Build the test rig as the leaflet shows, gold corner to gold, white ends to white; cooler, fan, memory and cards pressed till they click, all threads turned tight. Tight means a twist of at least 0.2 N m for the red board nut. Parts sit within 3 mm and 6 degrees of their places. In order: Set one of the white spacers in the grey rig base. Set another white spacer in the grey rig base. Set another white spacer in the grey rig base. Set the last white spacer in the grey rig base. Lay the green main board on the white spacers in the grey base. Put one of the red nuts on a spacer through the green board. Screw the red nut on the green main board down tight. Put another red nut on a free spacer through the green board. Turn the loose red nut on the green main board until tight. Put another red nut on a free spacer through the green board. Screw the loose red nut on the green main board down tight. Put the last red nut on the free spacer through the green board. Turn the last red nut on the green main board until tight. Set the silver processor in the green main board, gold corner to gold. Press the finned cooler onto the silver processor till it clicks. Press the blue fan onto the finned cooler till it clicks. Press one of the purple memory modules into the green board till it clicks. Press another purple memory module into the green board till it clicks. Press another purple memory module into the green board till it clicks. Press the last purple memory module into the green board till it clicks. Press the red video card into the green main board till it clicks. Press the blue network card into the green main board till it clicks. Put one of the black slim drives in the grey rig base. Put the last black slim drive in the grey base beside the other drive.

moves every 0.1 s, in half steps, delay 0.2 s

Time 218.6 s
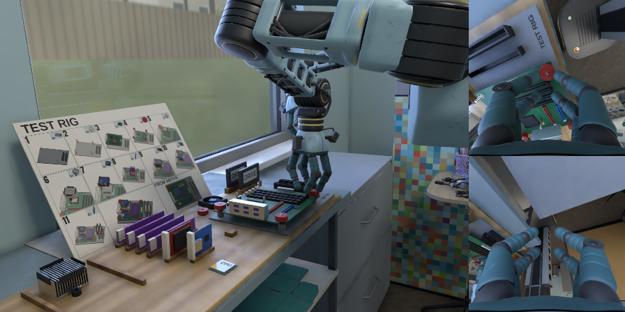C513 R555552550521593469583500556023t519480631i519519631m481519631r481481631e614488539 L542569469495600495572500430017t519517631i519483631m481484631r481515631e509481413

L522500491500346500500
L522500495500348500500
L522500502500348500500e507488506
L520498507500348500500e510484509
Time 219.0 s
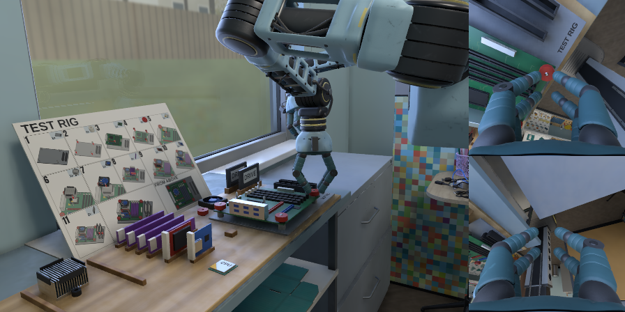C513 R555552550521593469583500556023t519480631i519519631m481519631r481481631e614488539 L545569468501600493599500510016t519516631i519484631m481484631r481515631e509480413

L518498512500348500500e513480510
L514500514500348500500
L511500517500348500500
L507500517500346500500
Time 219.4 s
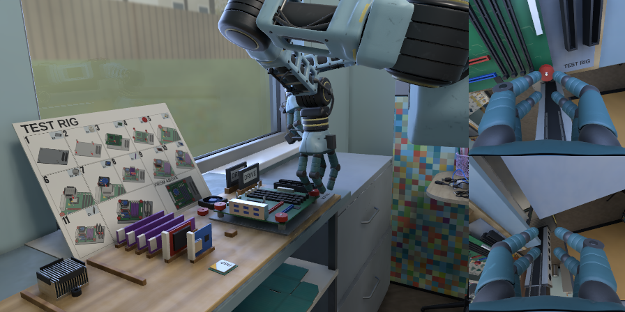C513 R555552550521593469583500556023t519480631i519519631m481519631r481481631e614488539 L549569470506600496557500582016t519516631i519484631m481484631r481515631e511477414

L501500519500346500500
L497498519500346500500
L492498518500348500500t500496499i500505499m500504499r500495499e528468514
L489498515500348500500t500487495i500519492m500518492r500481492e533464517
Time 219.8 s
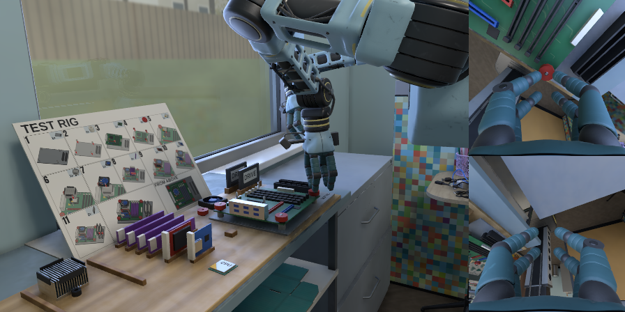C513 R555552550521593469583500556023t519480631i519519631m481519631r481481631e614488539 L549569473506600502473500596016t519516631i519484631m481484631r481515631e514473416

L486500512500348500500t500494498i500509497m500508497r500492497e537462517
L482500508500348500500t500492497i500513494m500513495r500487495
L483502505500372500500t500506503i500492504m500493504r500508504
L488508503500420500500r500507503e515494511
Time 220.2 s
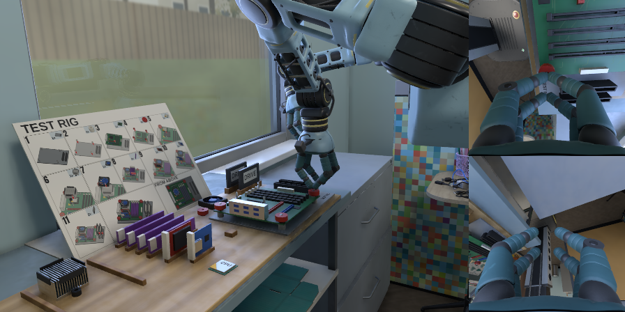C513 R555552550521593469583500556023t519480631i519519631m481519631r481481631e614488539 L547569476503600506409500541000t519508629i519495628m481493628r481506628e520466418

L499510498500488500500r500507503e487520501
L508510494500560500500i500494502e468536492
L515512489502612499500t500505502i500493502
L516510487502640499500t499506502i500492502
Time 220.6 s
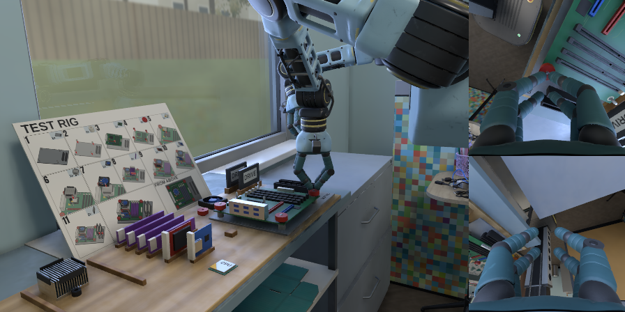C513 R555552550521593469583500556023t519480631i519519631m481519631r481481631e614488539 L547569476501600506404500528002t519510630i519491629m481487631r481513631e520467419

L516510482502650499500t499507503i500492503
L513510479501654497500t499508503i500492503
L510510476501656497500t499509503i500491503
L505510476501656497500i500491503
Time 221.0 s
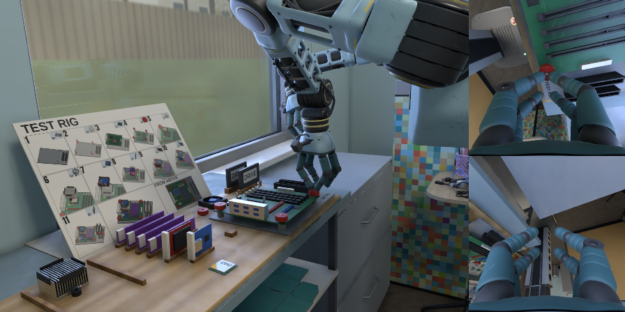C513 R555552550521593469583500556023t519480631i519519631m481519631r481481631e614488539 L549570474505600504447500585004t519510630i519490630m481486631r481513631e515473417

L501510476501656497500t500510504
L496512476501656497500i500491504
L490510476499656498500t500502501e486528493
L484510478499656498500t500496498i500491504e489524494
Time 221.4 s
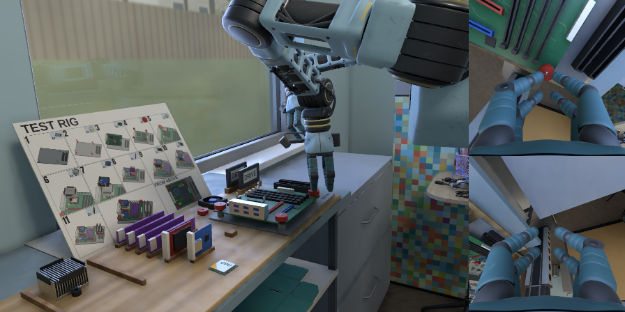C513 R555552550521593469583500556023t519480631i519519631m481519631r481481631e614488539 L549570471506600498531500595015t518519633i519487630m481486631r481513631e511478415

L482510482498656496500t500495498e488522492
L479510487498656496500t500496498e488524492
L476510490498656496500e492522497
L476510495499656498500i500490505
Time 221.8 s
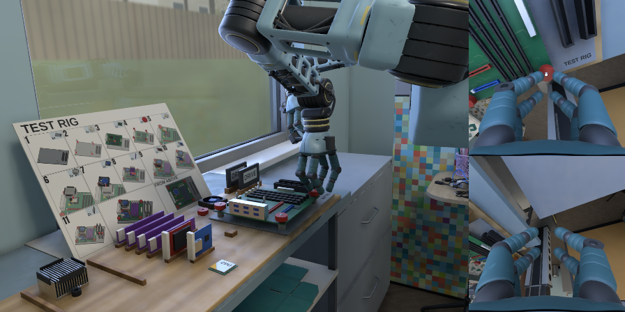C513 R555552550521593469583500556023t519480631i519519631m481519631r481481631e614488539 L547570468502600494593501538011t518515631i519488630m481486631r481513631e510480413

L477510501499656498500i500489505
L479510507497656499500
L480512510497656499500i500488505
L484512513497654499500i500487505
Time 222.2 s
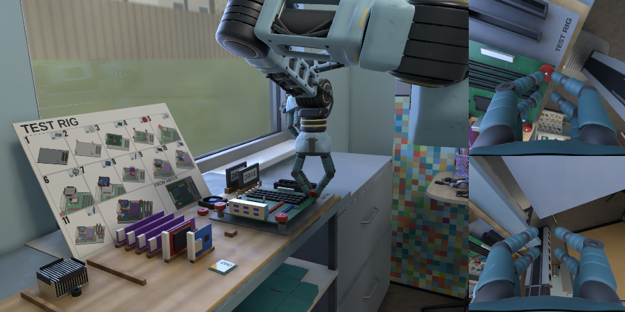C513 R555552549521593469583500556023t519480631i519519631m481519631r481481631e614488539 L543570468497600495588501453008t518514631i519489630m481486631r481513631e509482412

L489512515498654501500i500486505e503510507
L494512518498656501500i500485505
L498512516499630503500i500484505
L499512509498584501500
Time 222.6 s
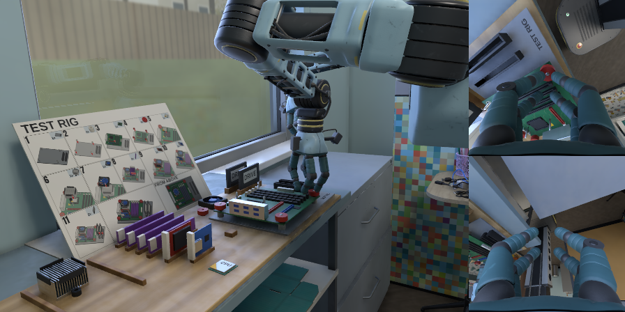C513 R555552550521593469583500556023t519480631i519519631m481519631r481481631e614488539 L541570471494600499521501402008t518514631i519490630m481486631r481513631e508483412

Li500483505
Li500482505
Li500482505
Li500481505
